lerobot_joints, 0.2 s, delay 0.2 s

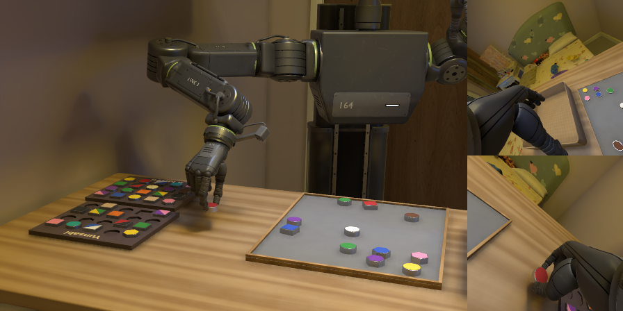R joints 103 78 -116 114 49 -66 82, 494 -409 55, -1 0 -100, 83 -55 -1, 14, tips 13 20 104, 13 58 105, 6 37 56, -8 35 49, -18 34 45. L joints 145 24 -115 95 106 -72 65, 510 55 373, 0 0 -100, -100 0 0, 81, tips 13 10 103, 18 -89 104, 3 -90 105, -11 -90 102, -24 -88 86. Torso joints 619. Base. Camera 1631 -427 415, -97 5 -23, 5 100 1
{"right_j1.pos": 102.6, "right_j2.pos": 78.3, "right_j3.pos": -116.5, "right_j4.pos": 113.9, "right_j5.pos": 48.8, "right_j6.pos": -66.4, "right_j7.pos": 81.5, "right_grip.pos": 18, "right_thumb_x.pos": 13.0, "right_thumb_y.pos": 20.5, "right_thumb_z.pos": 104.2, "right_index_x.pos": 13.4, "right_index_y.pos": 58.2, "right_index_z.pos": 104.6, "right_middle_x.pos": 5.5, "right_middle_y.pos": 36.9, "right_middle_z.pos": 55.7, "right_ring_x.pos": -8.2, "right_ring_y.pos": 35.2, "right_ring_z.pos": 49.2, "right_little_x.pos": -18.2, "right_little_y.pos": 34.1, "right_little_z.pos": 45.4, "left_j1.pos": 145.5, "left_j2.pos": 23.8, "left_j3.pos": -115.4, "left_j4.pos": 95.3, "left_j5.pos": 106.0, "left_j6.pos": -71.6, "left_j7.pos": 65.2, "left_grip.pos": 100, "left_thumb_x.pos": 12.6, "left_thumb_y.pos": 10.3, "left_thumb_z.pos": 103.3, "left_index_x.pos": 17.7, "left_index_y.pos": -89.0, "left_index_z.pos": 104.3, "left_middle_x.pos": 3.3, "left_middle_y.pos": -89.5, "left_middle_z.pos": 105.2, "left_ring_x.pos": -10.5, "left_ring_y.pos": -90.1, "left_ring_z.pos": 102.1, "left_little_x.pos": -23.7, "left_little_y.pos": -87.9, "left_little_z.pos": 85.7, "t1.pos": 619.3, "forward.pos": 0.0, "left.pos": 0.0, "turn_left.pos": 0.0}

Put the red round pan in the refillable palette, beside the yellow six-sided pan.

{"right_j1.pos": 99.8, "right_j2.pos": 77.7, "right_j3.pos": -113.5, "right_j4.pos": 92.8, "right_j5.pos": 53.7, "right_j6.pos": -64.0, "right_j7.pos": 78.4, "right_grip.pos": 0, "right_thumb_x.pos": 13.6, "right_thumb_y.pos": 26.6, "right_thumb_z.pos": 103.1, "right_index_x.pos": 14.0, "right_index_y.pos": 52.7, "right_index_z.pos": 103.4, "right_middle_x.pos": 5.5, "right_middle_y.pos": 36.9, "right_middle_z.pos": 55.6, "right_ring_x.pos": -8.3, "right_ring_y.pos": 34.5, "right_ring_z.pos": 49.7, "right_little_x.pos": -18.0, "right_little_y.pos": 34.1, "right_little_z.pos": 45.4, "left_j1.pos": 145.5, "left_j2.pos": 23.8, "left_j3.pos": -115.4, "left_j4.pos": 95.3, "left_j5.pos": 106.0, "left_j6.pos": -71.6, "left_j7.pos": 65.1, "left_grip.pos": 100, "left_thumb_x.pos": 12.6, "left_thumb_y.pos": 10.3, "left_thumb_z.pos": 103.3, "left_index_x.pos": 17.7, "left_index_y.pos": -89.0, "left_index_z.pos": 104.3, "left_middle_x.pos": 3.3, "left_middle_y.pos": -89.5, "left_middle_z.pos": 105.2, "left_ring_x.pos": -10.5, "left_ring_y.pos": -90.1, "left_ring_z.pos": 102.1, "left_little_x.pos": -23.6, "left_little_y.pos": -87.9, "left_little_z.pos": 85.7, "t1.pos": 619.3, "forward.pos": 0.0, "left.pos": 0.0, "turn_left.pos": 0.0}
